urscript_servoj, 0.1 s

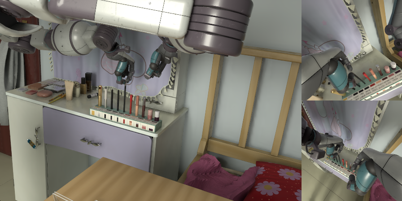R joints 85 81 -74 121 91 -50 30, 558 -298 237, -28 35 -89, 94 28 -19, 8, tips 24 38 134, 26 78 135, 9 54 93. L joints 82 16 -80 111 22 -101 87, 636 -136 170, 6 0 -100, -99 -9 -6, 0, tips 24 -43 133, 27 -72 135, 9 -55 93. Torso joints 488. Base. Camera -440 -879 551, 82 46 -33, 51 -86 8
servoj([1.4891, 1.4192, -1.2871, 2.1146, 1.5842, -0.8800, 0.5167]) # right
rq_move(238) # right
set_thumb([0.024, 0.038, 0.134]) # right
set_index([0.026, 0.078, 0.135]) # right
set_middle([0.009, 0.054, 0.093]) # right
servoj([1.4389, 0.2804, -1.3932, 1.9301, 0.3893, -1.7647, 1.5126]) # left
rq_move(255) # left
set_thumb([0.024, -0.043, 0.133]) # left
set_index([0.027, -0.072, 0.135]) # left
set_middle([0.009, -0.055, 0.093]) # left
set_torso([0.488])
set_base([0.000, 0.000, 0.0000])

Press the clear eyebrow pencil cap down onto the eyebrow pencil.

rq_move(237) # right
set_index([0.026, 0.077, 0.135]) # right
set_middle([0.009, 0.054, 0.092]) # right
servoj([1.4383, 0.2806, -1.3937, 1.9299, 0.3884, -1.7637, 1.5129]) # left
set_thumb([0.024, -0.044, 0.133]) # left
set_index([0.027, -0.070, 0.135]) # left
set_base([0.000, 0.000, -0.0001])
